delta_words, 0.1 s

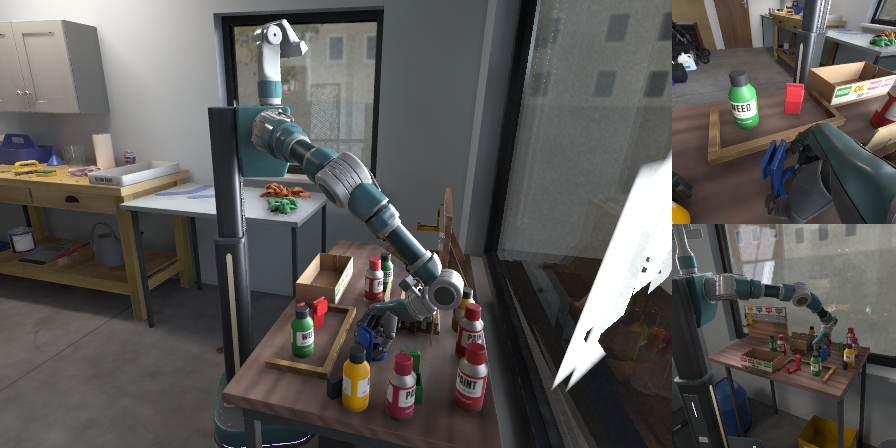R 80 529 734, -45 84 -32, -58 0 81, 32, tips 15 15 124, 15 79 125, 6 43 75, -10 40 66, -22 39 59. Base. Camera 560, 0 31 95, 100 -2 0

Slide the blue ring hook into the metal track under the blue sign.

R right 0 cw 1 close 6t500506500i500494500m500500500r500499500l500500500 B500500500
